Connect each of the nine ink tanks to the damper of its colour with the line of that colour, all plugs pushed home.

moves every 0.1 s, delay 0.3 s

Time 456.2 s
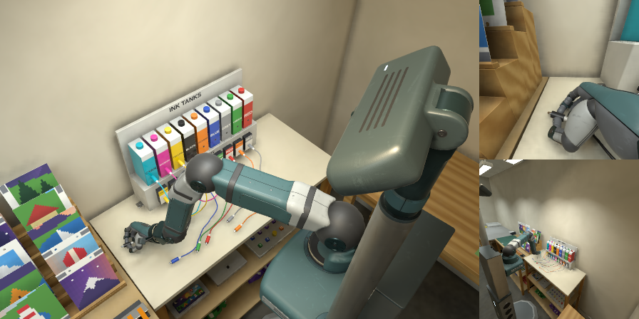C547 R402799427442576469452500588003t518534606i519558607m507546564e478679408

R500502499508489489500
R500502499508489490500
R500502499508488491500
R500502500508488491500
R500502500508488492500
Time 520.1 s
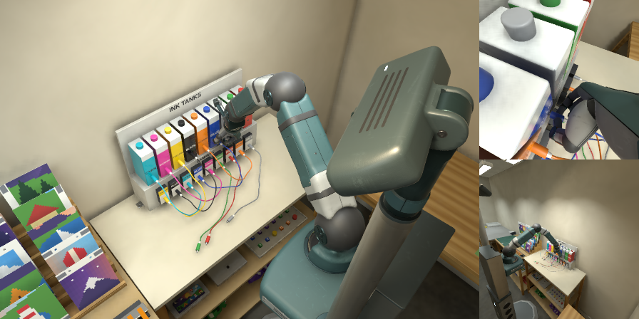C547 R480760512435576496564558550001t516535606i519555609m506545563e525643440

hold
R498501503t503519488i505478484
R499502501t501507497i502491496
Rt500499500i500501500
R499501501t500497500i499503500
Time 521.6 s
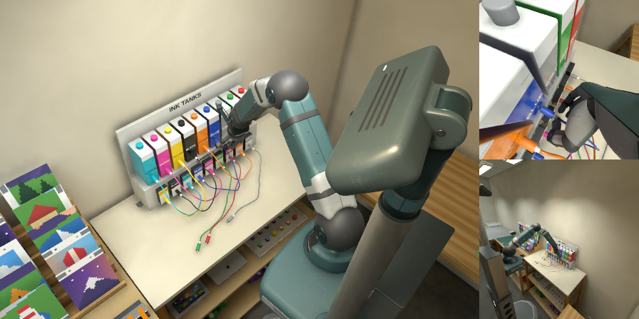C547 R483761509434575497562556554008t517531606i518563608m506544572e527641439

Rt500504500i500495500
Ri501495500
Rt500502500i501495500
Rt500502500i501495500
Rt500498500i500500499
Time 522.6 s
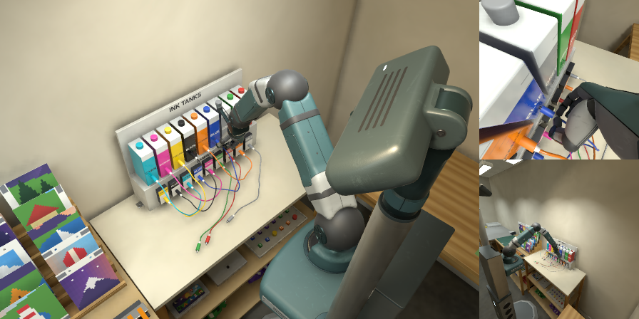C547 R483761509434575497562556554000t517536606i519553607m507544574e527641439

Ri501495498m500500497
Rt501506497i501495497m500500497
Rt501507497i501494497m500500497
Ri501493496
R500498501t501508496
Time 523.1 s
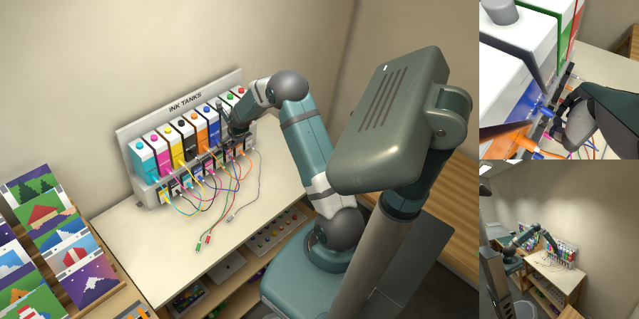C547 R483761509434575497562556554000t517536606i519552608m507544569e527641439

R499496502t501509495i502492495
R497496503i502491495
R495498505t502510495i502491494
R494499507t502510495i501489493
R493498508
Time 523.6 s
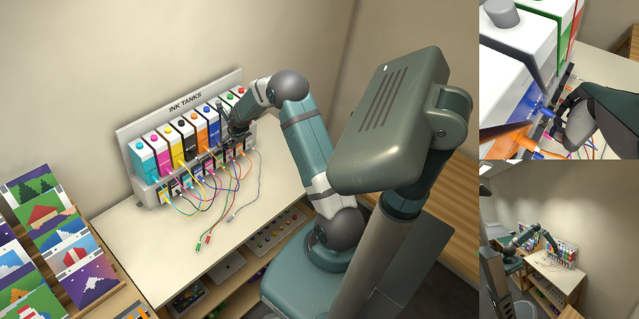C547 R483761509434575497563557554000t517536606i519552608m507544566e527640439

R492497509t503511495i502488492
R491496511
R491497510t502512494i501487491m500501499
R489497511
Rt503513493i502486490m500501498
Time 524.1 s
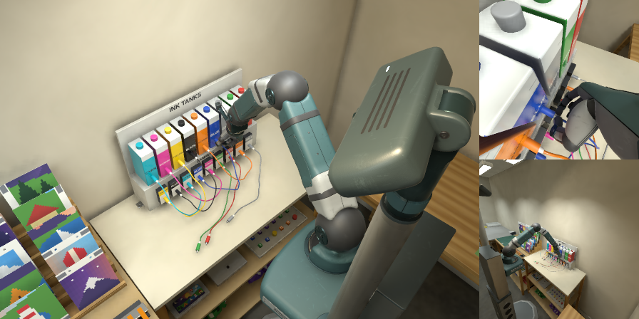C547 R482760510434575497563557553000t517537606i520553609m507544566e526641439

R490498511
Rt504514493i504485490
hold
R491499510t504514492i504484489m500500499
R496500505t503508495i502491492m500499502
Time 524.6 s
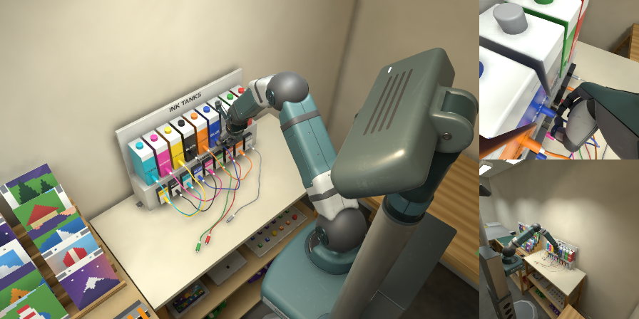C547 R482760510434575496563557553000t515538605i519554609m507545564e526642439

R500501500t502498500i500503497m500497504
R501501499t501490502i498512499m499499509
Rt500488503i496513499m499499507
Rt500489503i497511501m500501506
R501498500t500496500i499504500m500500502
R505491499m500501502
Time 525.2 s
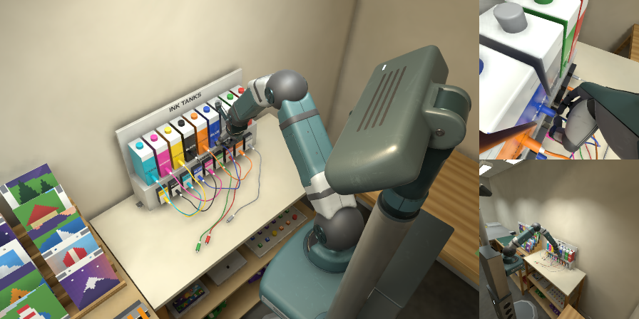C547 R482760510434575497562557554003t517533606i519560607m506543570e526641439

R510484498501499499500
R514481494502496499500
R514482491503493498500
R511487488504489497500
R508493485504486496500
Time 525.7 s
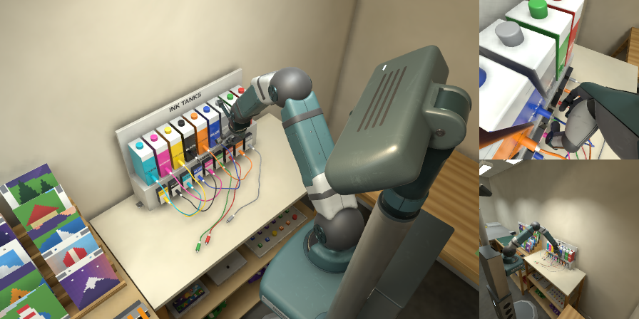C547 R485755509435576497562555556014t517527607i517567608m506544574e528638437

R506498484505485496500
R505501484505485496500
R504504484505485495500
R502506484505484495500
R501507484505484495500
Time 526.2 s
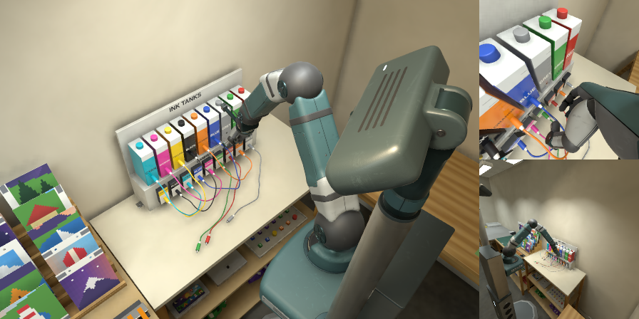C547 R490751501442581489551546573014t517527607i517567608m506544575e532630431

R501507484505485495500
R502508483506485495500
R501509483506485495500
R501510484505484495500
R500511484505484495500
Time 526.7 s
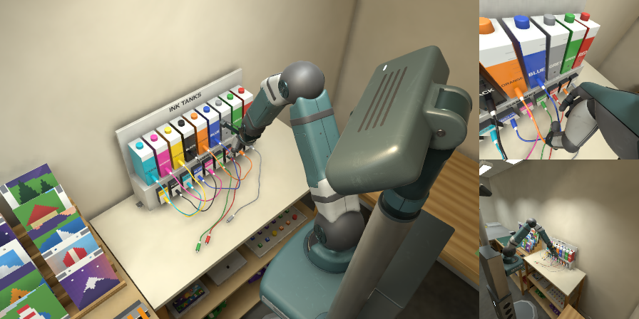C547 R492755492454587482530534589014t517527607i517567608m506544575e533628429

R500511484506485495500
R500511484506485495500
R500511484506485495500
R500512484506485495500
R500513484506485494500
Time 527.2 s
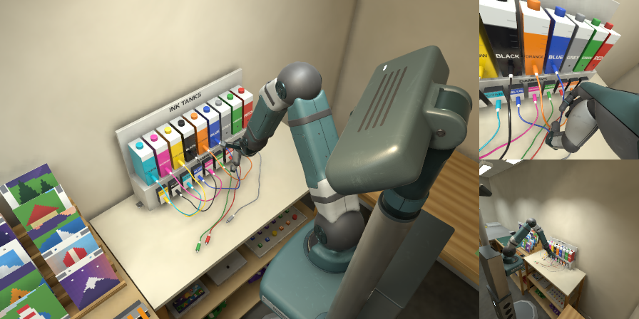C547 R493761483469593481505522597014t517527607i517567608m506544575e531629428

R499513485506485494500
R499513485506485494500
R500514484506485494500
R500514484506485495500
R499515484506485495500
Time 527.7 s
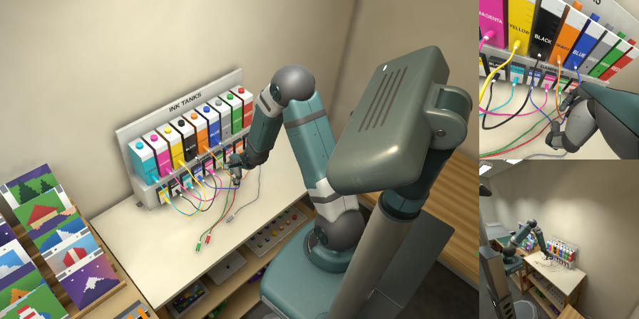C547 R494768475484598485478512597014t517527607i517567608m506544575e528631429

R499515484506485495500
R499516484506485495500
R500517485506486495500
R500518485507486495500
R499519485507486495500
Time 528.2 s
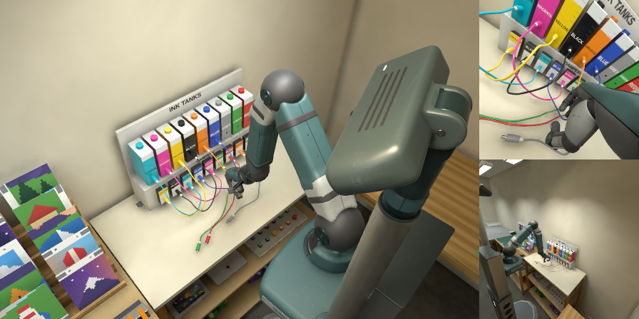C547 R495776467498600494452504587014t517527607i517567608m506544575e523635431

R499520486506487495500
R499519489505489496500
R499517492504492497500
R500514495502495498500
R500511497
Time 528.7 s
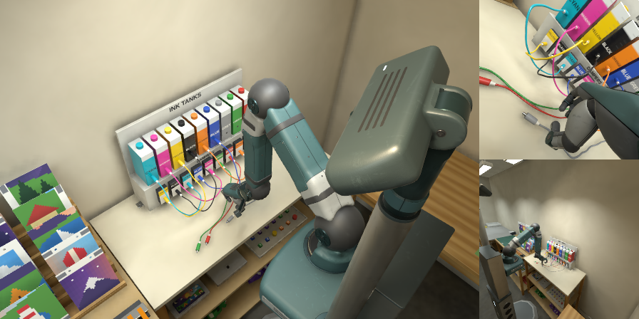C547 R495785460507600506433500574014t517527607i517567608m506544575e516644435

hold
hold
R500500500
hold
hold
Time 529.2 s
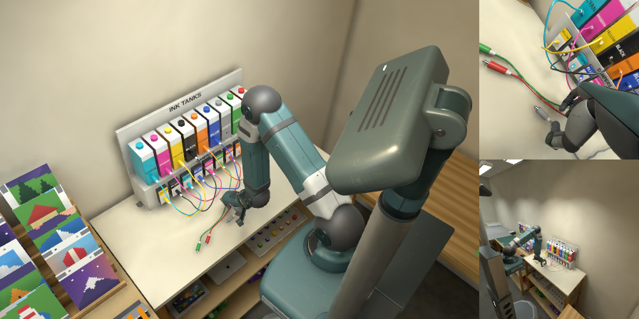C547 R495792458509599510427500568014t517527607i517567608m506544575e512651438

R500500500499502501500
R500500499498504503500
R500500499498506504500
R500500500497507504500
R500500500496509505500
R500500500496510506500
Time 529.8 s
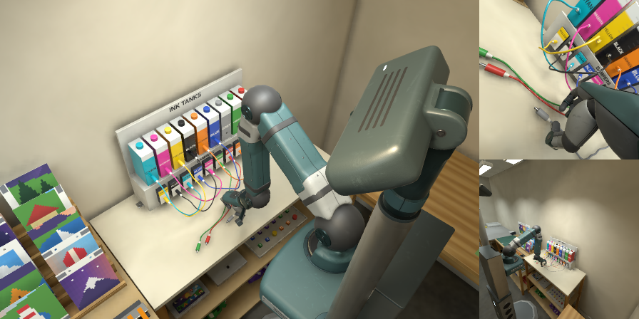C547 R495792458507599508430499571014t517527607i517567608m506544575e512651438

R501501499496509505500
R501501499496509505500
R500500500496508505500
R500500500497508505500
R500500500497507504500
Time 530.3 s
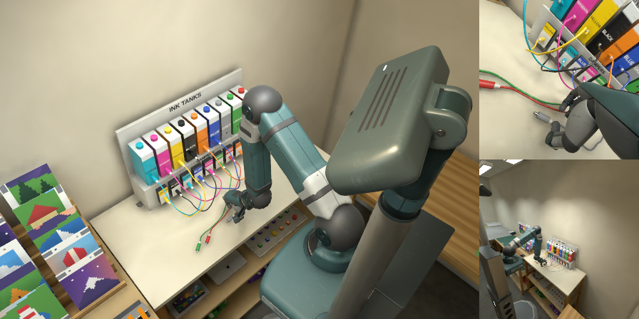C547 R494792457498600500443499582014t517527607i517567608m506544575e512652439

R500501500497506504500
R500501500498505503500
R500501500498504502500
R500501500499503502500
hold
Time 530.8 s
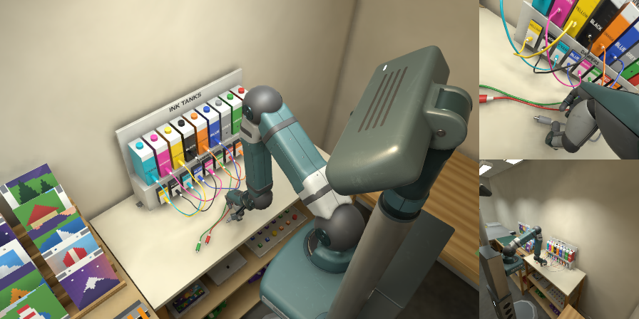C547 R494792457490599495454499589014t517527607i517567608m506544575e513653439

hold
R500501499
R498505497500499500500
R496510495500498500500
R495513494500498500500
R495512495500498500500
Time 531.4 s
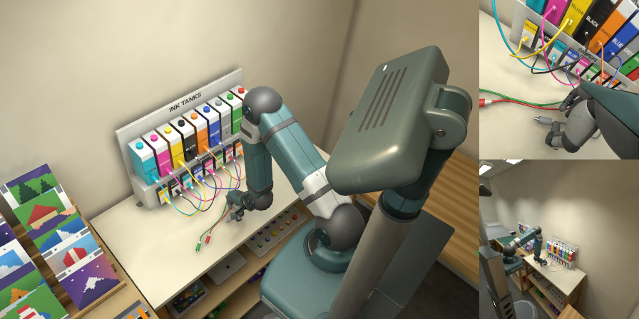C547 R494793457487599495458499591014t517527607i517567608m506544575e513654440

R497509496
R498506497500499500500
R499504497
Ri500499501
hold
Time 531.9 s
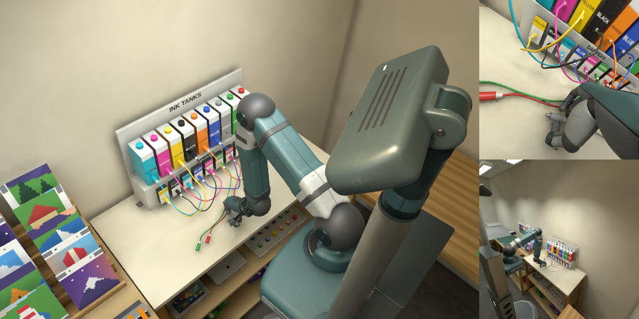C547 R492798454487599494455499589014t517527607i517567607m506544575e509659441

hold
Rt500505500i500496501
hold
Ri500501501
hold
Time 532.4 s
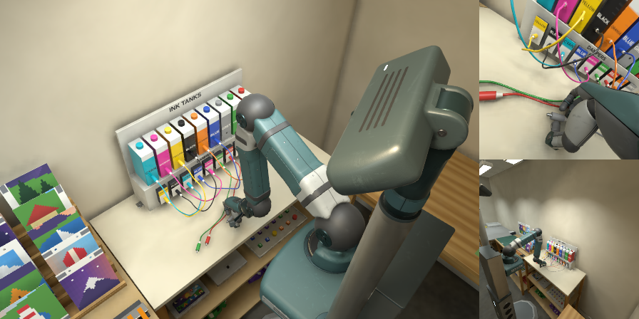C547 R492799454487599495455499589014t517527607i517568607m506544575e509660441

hold
Rt500497500i500500501
Rt500499499i500497500m500500499
Rt501504497i501492498m500500497
Rt501511495i502488496
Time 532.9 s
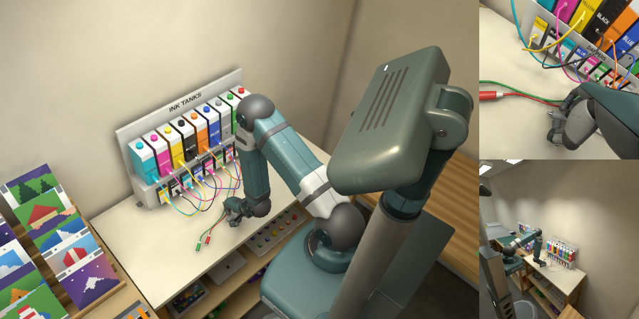C547 R492799454487599495454499589009t517532607i517568607m506544575e509660441

Rt501511495i502488496m500500497
Rt500499502i499505502m500500502
Rt500497502i500500502m500500502
R500502499t500502500i500495500m500500499
Rt501508496i502490498m500500497
